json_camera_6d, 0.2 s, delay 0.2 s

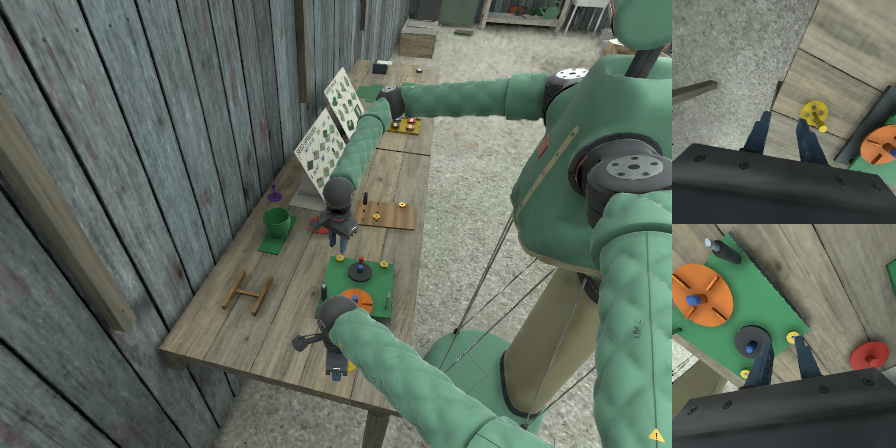R 6 68 1132, -1 74 67, -78 -42 46, 30. L 3 344 857, -1 75 66, 6 -66 75, 36. Base. Camera 944, 2 -75 -66
{"right": {"position": [0.006, 0.068, 1.132], "rotation": [-0.624, 0.518, -0.585, -0.781, -0.422, 0.460], "gripper": 0.030}, "left": {"position": [0.003, 0.344, 0.857], "rotation": [-0.998, -0.048, 0.032, 0.056, -0.661, 0.748], "gripper": 0.036}, "base": [0.000, 0.000, 0.000]}

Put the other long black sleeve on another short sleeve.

{"right": {"position": [0.035, 0.010, 1.213], "rotation": [-0.624, 0.522, -0.582, -0.782, -0.420, 0.461], "gripper": 0.030}, "left": {"position": [0.003, 0.344, 0.857], "rotation": [-0.998, -0.048, 0.032, 0.056, -0.662, 0.748], "gripper": 0.036}, "base": [0.000, 0.000, 0.000]}
